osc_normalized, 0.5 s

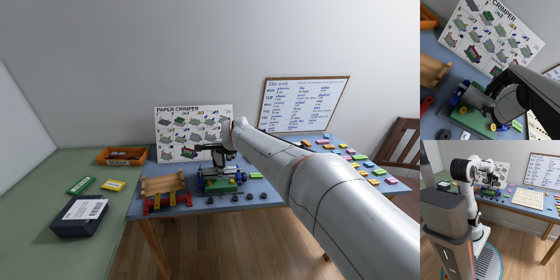R 544 49 89, 0 1 -100, 100 -1 0, 23, tips 21 43 176, 34 88 178, 8 88 178, -14 60 80, -31 59 72. Base. Camera 29 147 577, 84 -9 -54, -11 -99 0

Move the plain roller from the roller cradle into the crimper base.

[-0.003, 0.002, -0.051, 0.000, 0.000, 0.000, 0.87, 0.000, 0.000, 0.000, 0.000, 0.000, 0.000, 0.000, 0.000, 0.000, 0.000, 0.000, 0.000, 0.000, 0.000, 0.000, 0.000, 0.000, 0.000]
